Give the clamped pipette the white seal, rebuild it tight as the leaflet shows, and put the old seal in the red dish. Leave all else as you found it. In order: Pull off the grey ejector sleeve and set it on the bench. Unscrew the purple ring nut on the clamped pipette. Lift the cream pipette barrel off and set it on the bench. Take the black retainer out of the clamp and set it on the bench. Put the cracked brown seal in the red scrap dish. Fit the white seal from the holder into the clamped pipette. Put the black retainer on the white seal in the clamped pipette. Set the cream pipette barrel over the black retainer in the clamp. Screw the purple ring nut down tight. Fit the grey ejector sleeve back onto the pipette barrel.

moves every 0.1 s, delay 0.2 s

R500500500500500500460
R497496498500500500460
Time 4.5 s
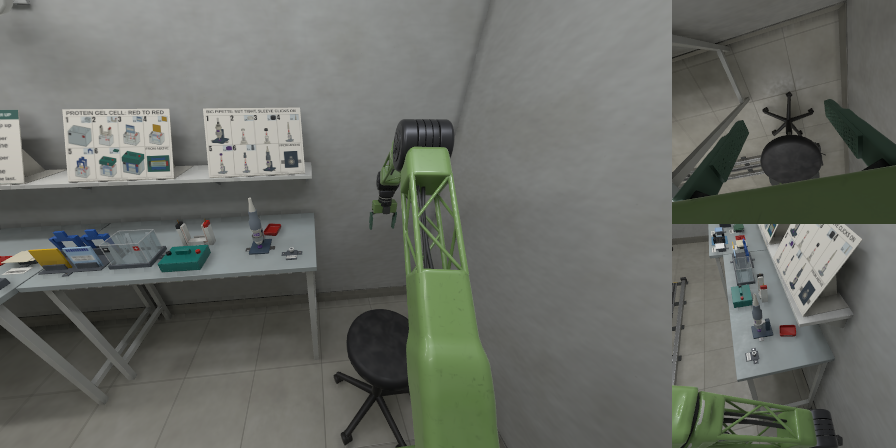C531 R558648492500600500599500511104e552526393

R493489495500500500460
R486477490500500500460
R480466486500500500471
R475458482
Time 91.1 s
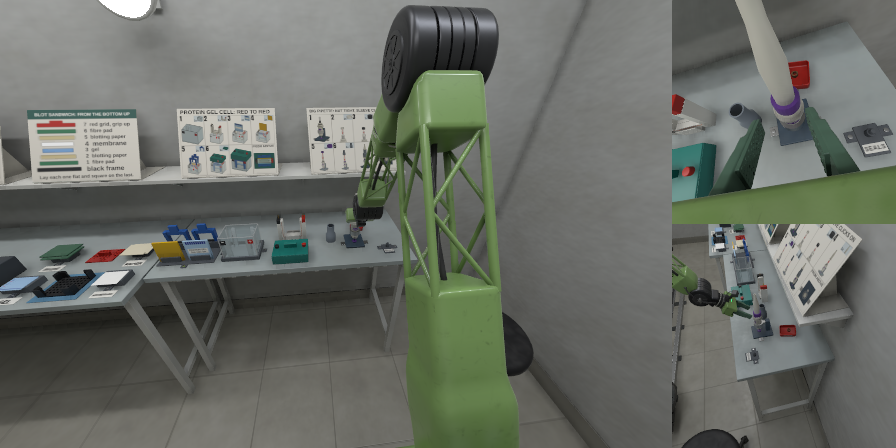C531 R519621463491570571599500513054e533487346

R473504496482496497500
R474505499482496497500
R476506504483497497500
R480509511483498497500
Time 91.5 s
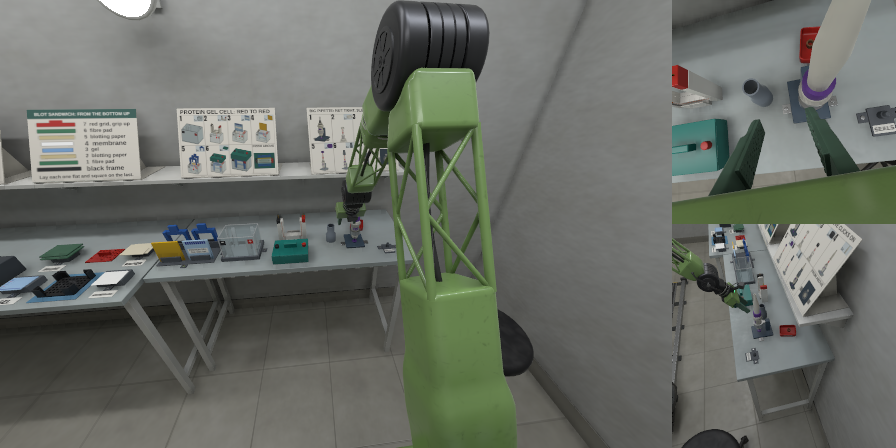C531 R508623461491587549598500519054e528488349

R482512518482499497500
R484515525482499496500
R486516528483499496500
R487515527484499497500
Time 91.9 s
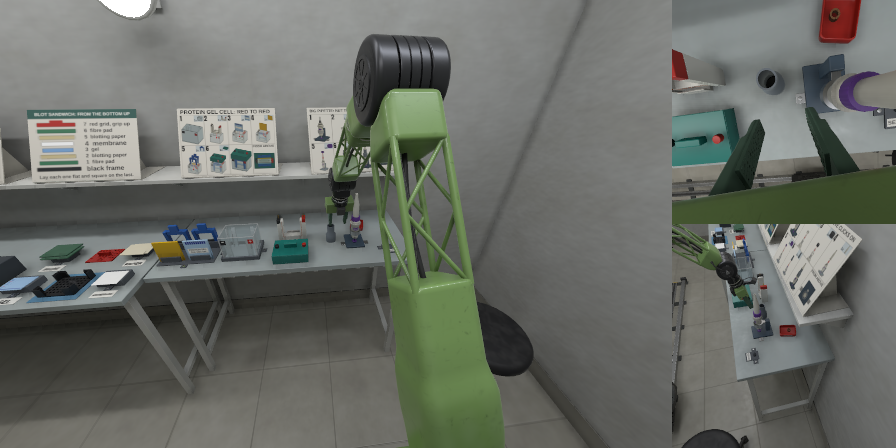C531 R499627467495597524598500521054e522499363

R490511521487499497500
R492508514491499498500
R496504506
R499502502499500500500
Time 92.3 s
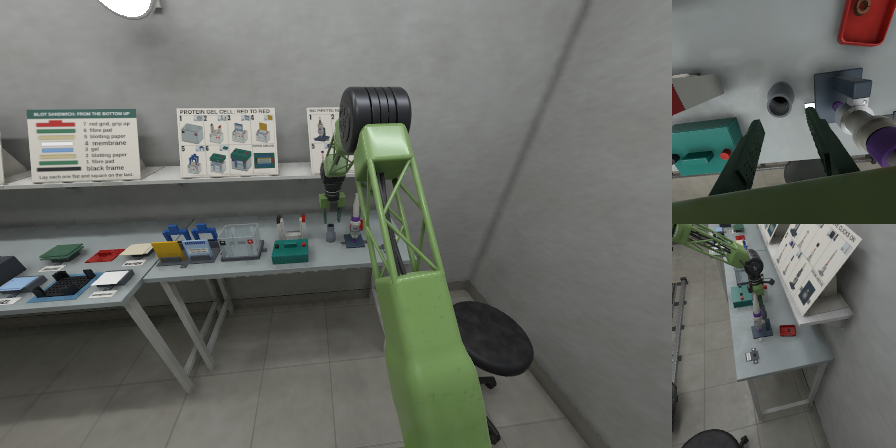C531 R494632477500600502597500523054e517513379

hold
R500500500
hold
R500504500
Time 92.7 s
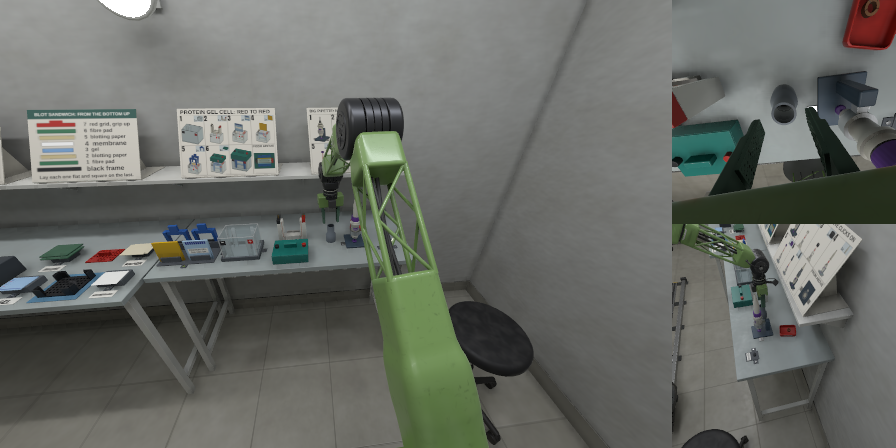C531 R493633478500600500597500523054e517514380

R500511500
R500518500
R500521500
R500520500
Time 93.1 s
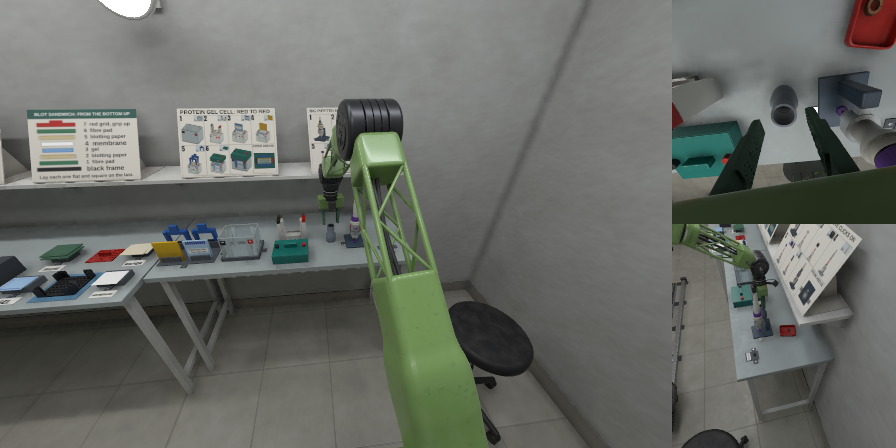C531 R493636478500600500597500523054e516516381

R500514500
R500506500
hold
R500500500500500500466
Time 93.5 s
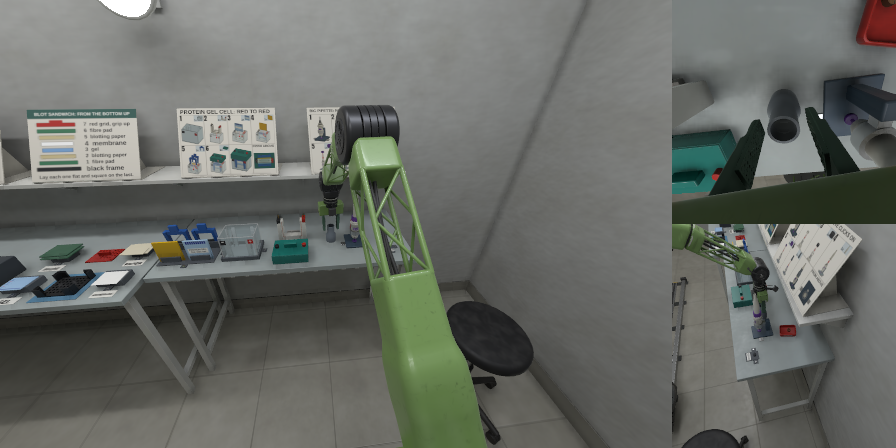C531 R493644478500600500597500523054e516518383

hold
hold
hold
hold
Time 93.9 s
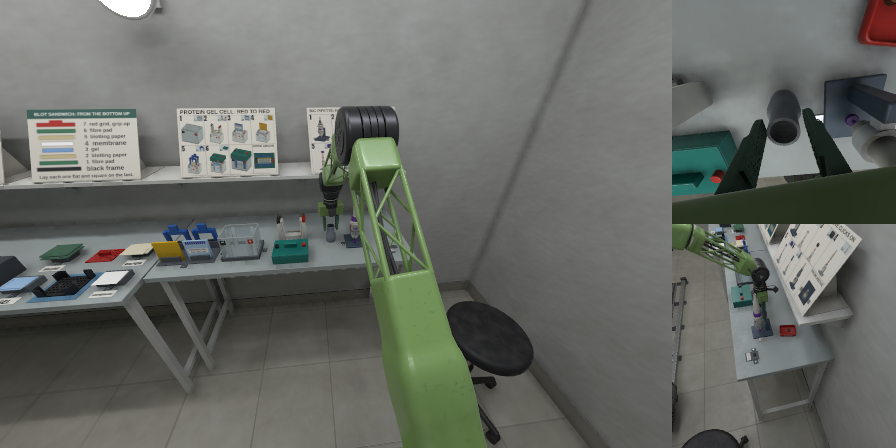C531 R493644478500600500597500523035e516518383

hold
hold
hold
R500492500
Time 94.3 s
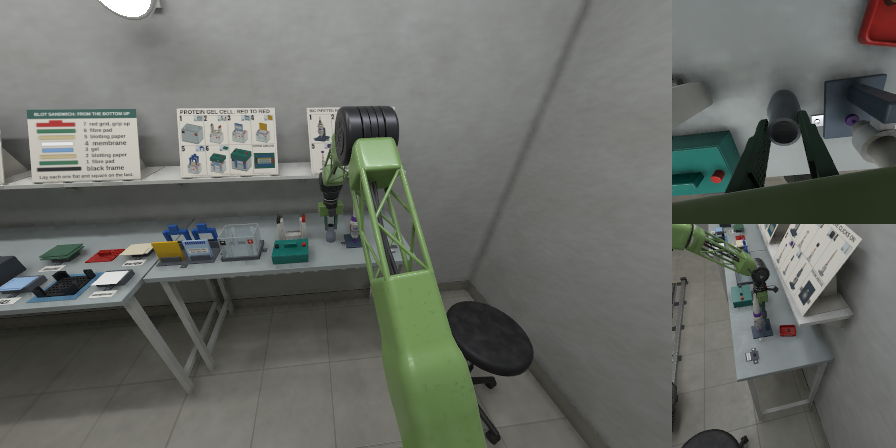C531 R493644478500600500597500523034e516518383

R500482500
R500467500
R500457500
R500450499
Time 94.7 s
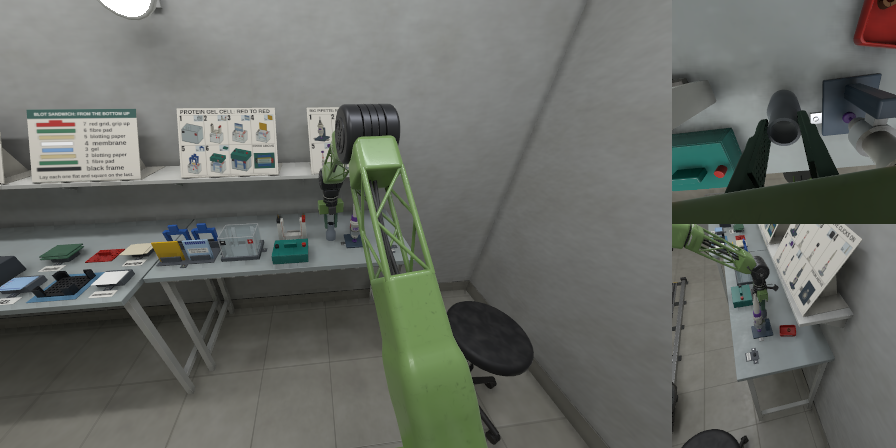C531 R493638478500600500597500523034e516515381

R500448499
R501448500
R504448500
R509450498500501500500
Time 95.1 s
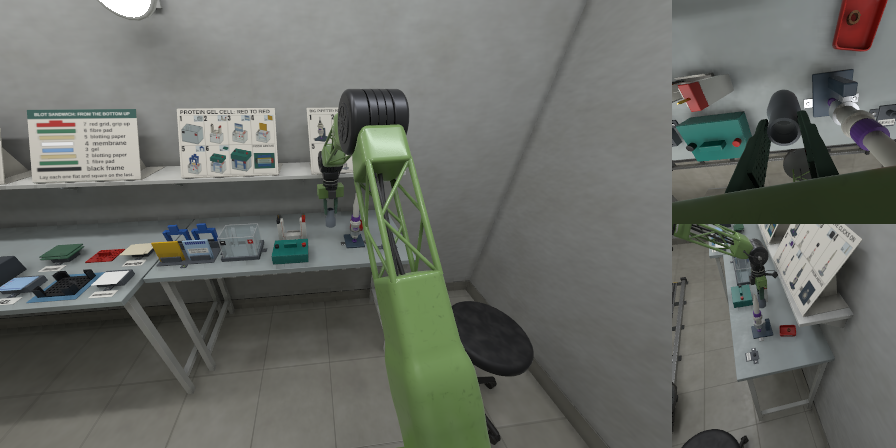C531 R493616478500600500597500523034e518508373

R513450497500502500500
R517451496500502500500
R521454495500502500500
R525457494500503500500
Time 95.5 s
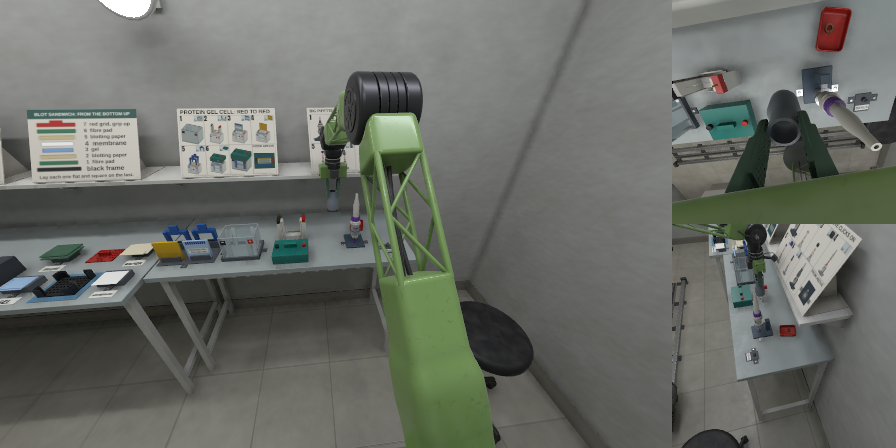C531 R497593477500600501598500521034e522501366

R528462493500504500500
R535476491499505499500
R540489491499505499500
R533497493500504500500
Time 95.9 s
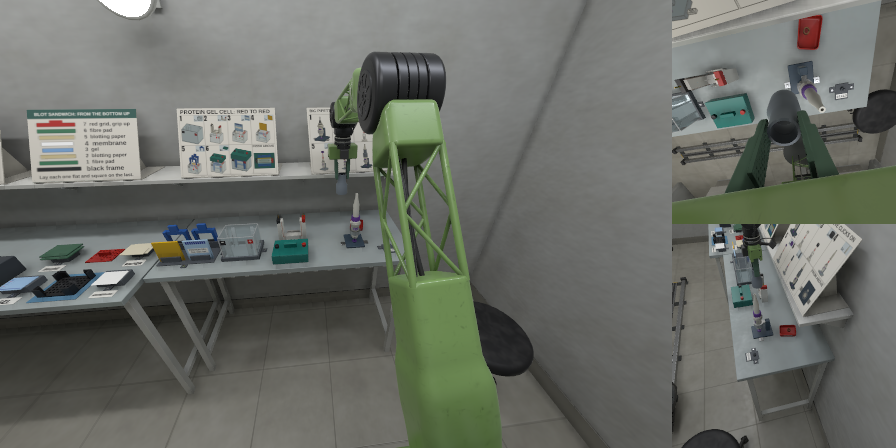C531 R511575474500600500599500515034e529496360

R522500495500503500500
R510501498
hold
hold
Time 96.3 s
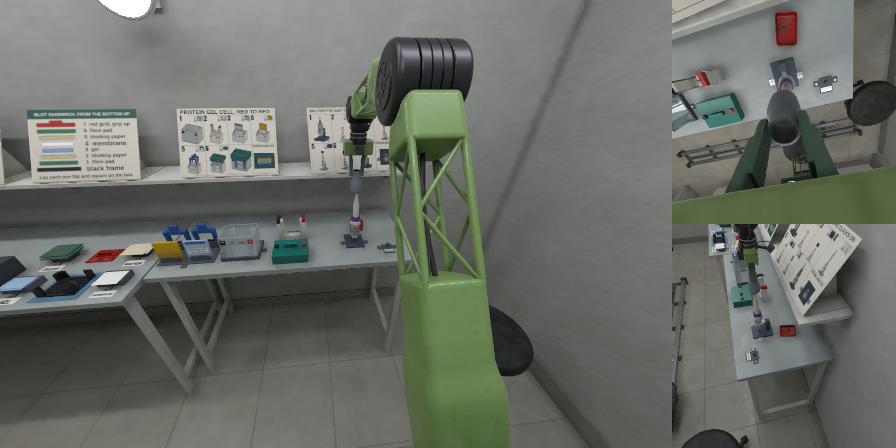C531 R522574472500600500599500511034e534494358

R500507500
R500516499
R500529500
R500539500
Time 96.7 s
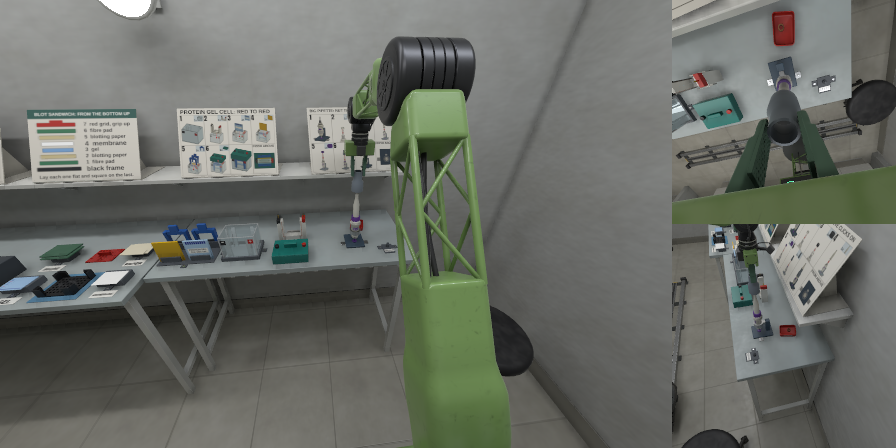C531 R522577471500600500599500511034e534494358

R500546501
R500545500
R500538500
R500529499
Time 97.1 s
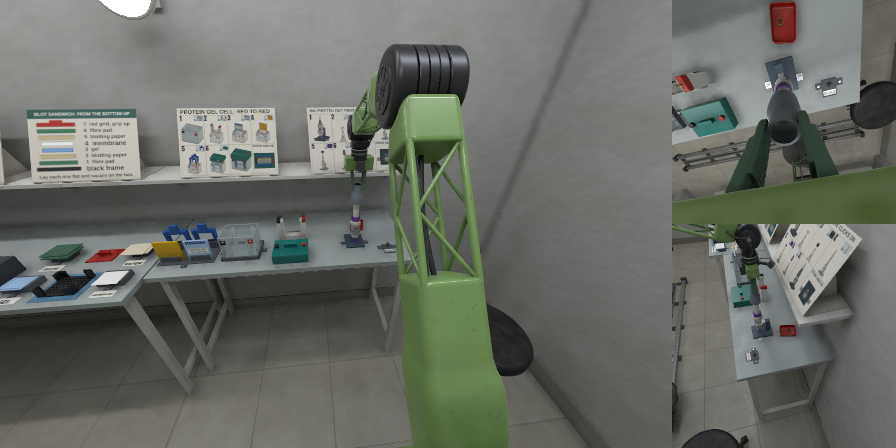C531 R522594471500600500599500511034e534497362

R500521500
R499517500
R500509500
R500502500
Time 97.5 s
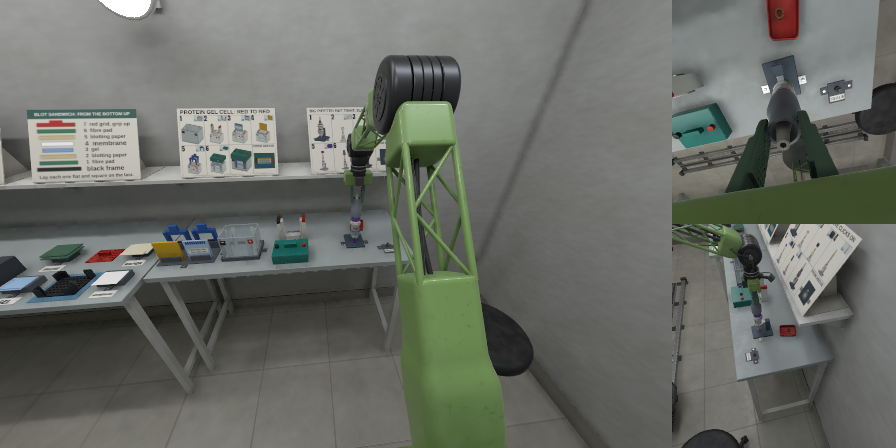C531 R522606471500600500599500511034e533499365

hold
hold
R500508500
R500515500
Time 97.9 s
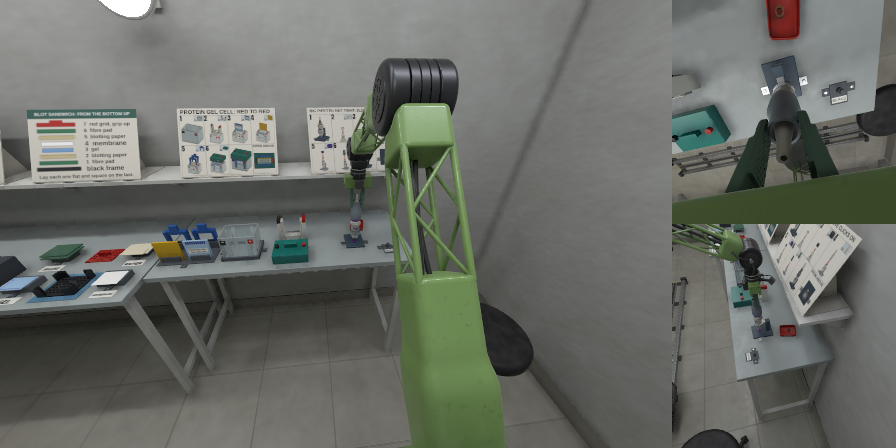C531 R522608471500600500599500511034e533499365

R500516500
R500512500
R500510500
R500510500
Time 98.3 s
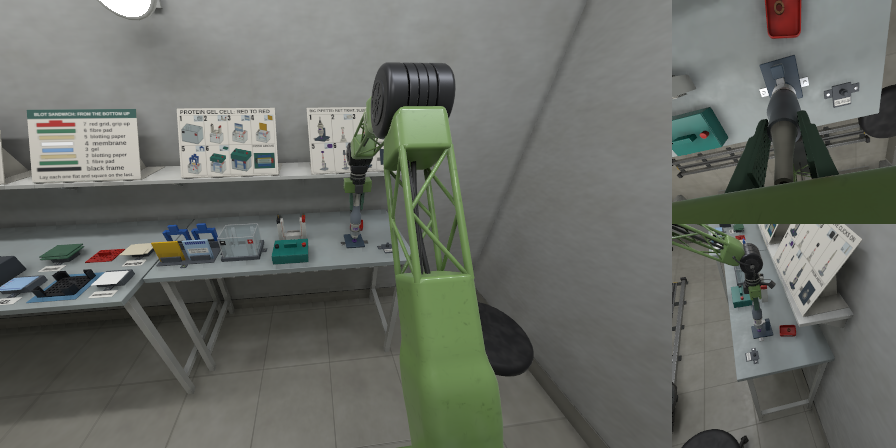C531 R522614471500600500599500511034e533501368

R500510500
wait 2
R500507500
R500504500
R500501500
R500499500
R500498500
hold
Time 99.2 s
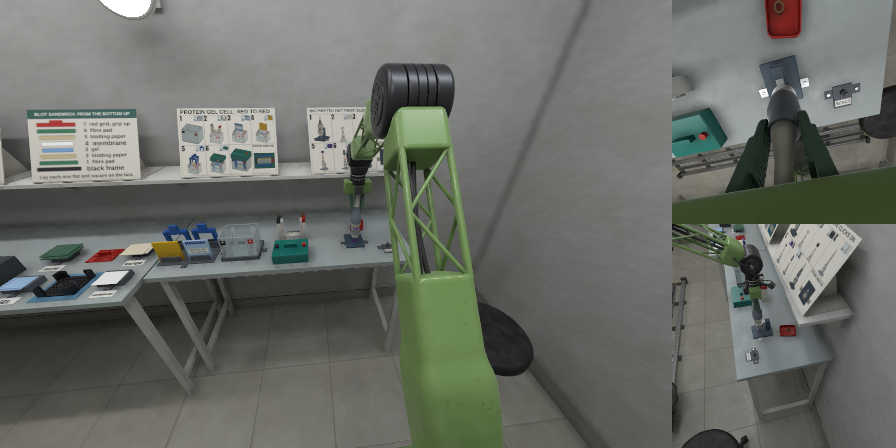C531 R522614471500600500599500511034e533501367

hold
R500498500500500500522
hold
hold
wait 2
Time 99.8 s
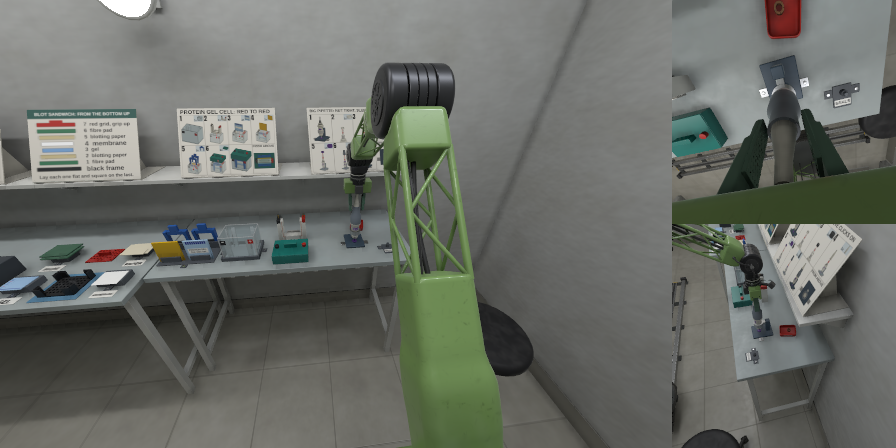C531 R522613471500600500599500511056e533501367

hold
R500496500
R500488500
R500474499
R500459500
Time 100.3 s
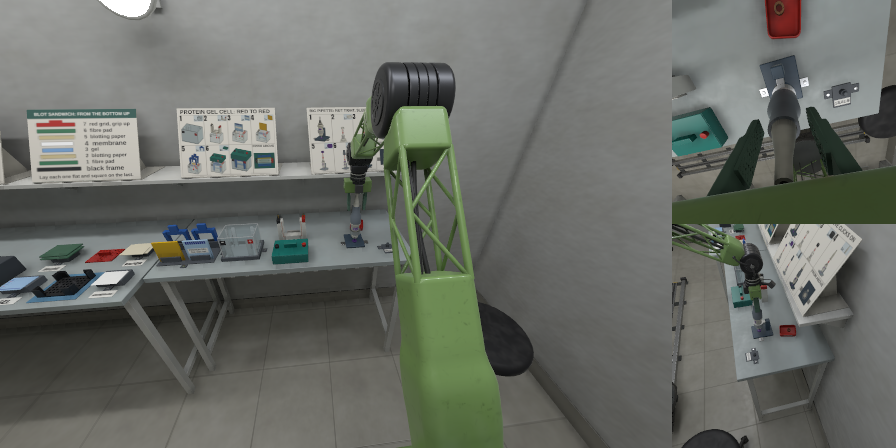C531 R522611471500600500599500511056e533500366

R500453496
R501455489
R503461477
R504468465
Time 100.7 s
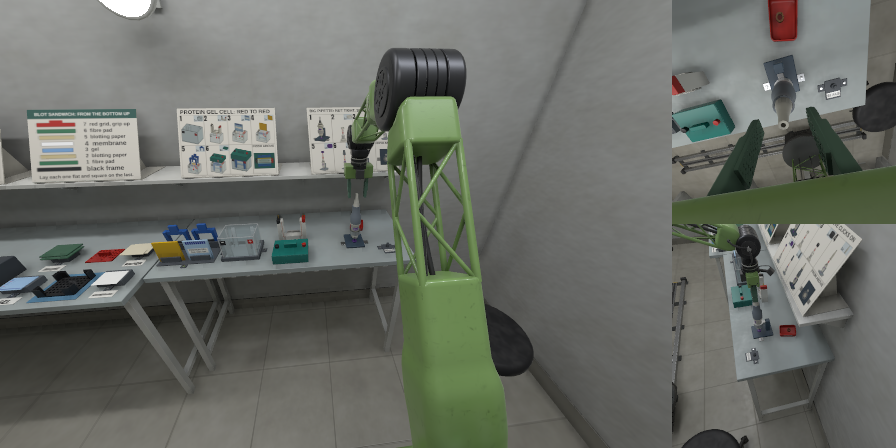C531 R522592469500600500599500511056e534494359

R504477465
R503485473
R501493485
R500497494
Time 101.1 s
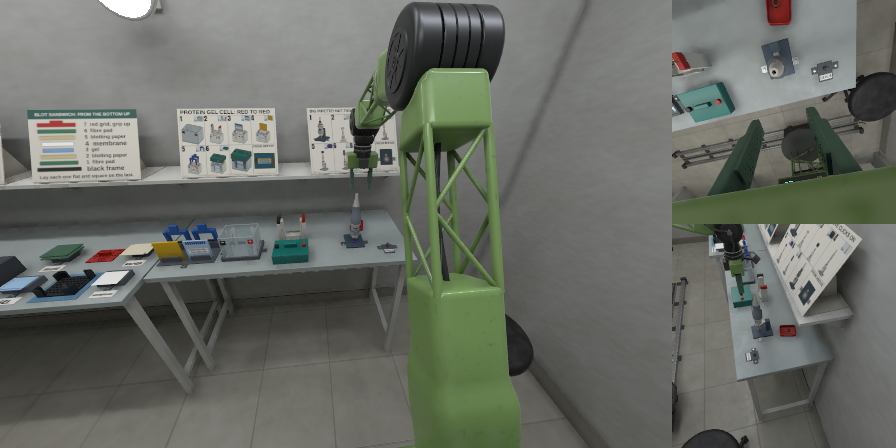C531 R524581455500600501599500511056e536485345

hold
hold
hold
hold
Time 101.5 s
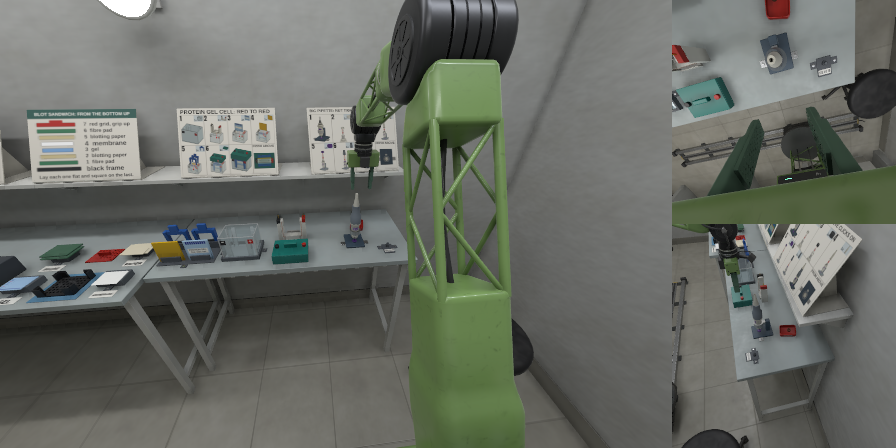C531 R524580454500600500599500511056e536485343

hold
hold
hold
hold
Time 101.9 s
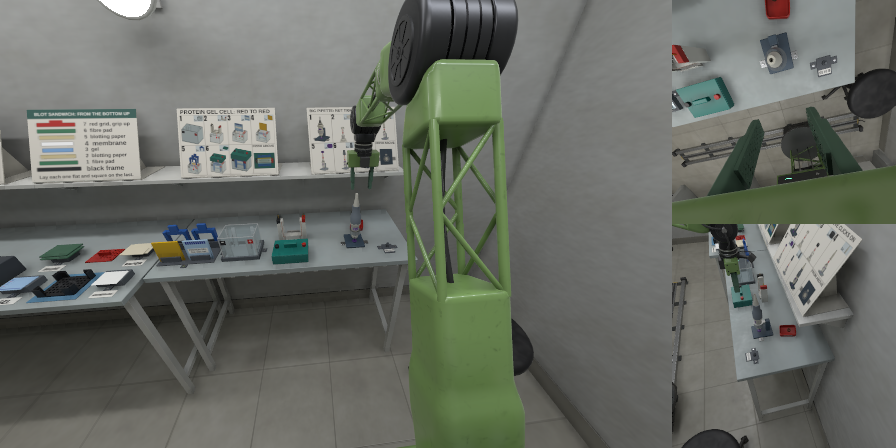C531 R524580454500600500599500511056e536485343

hold
hold
hold
hold
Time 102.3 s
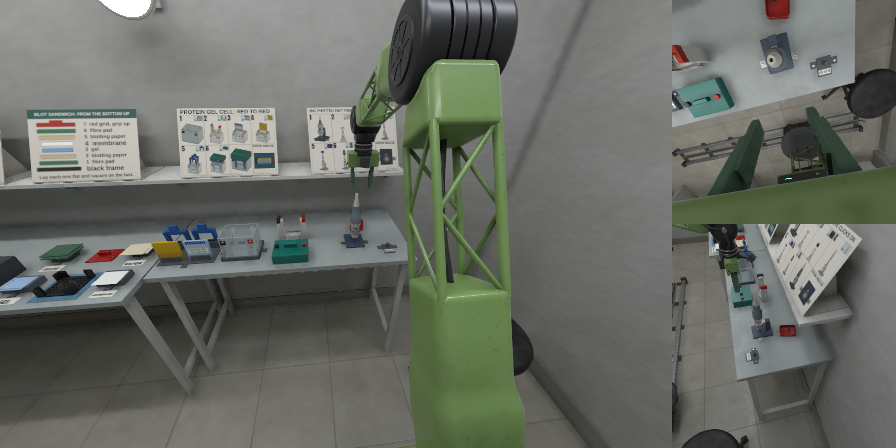C531 R524580454500600500599500511056e536485343

done
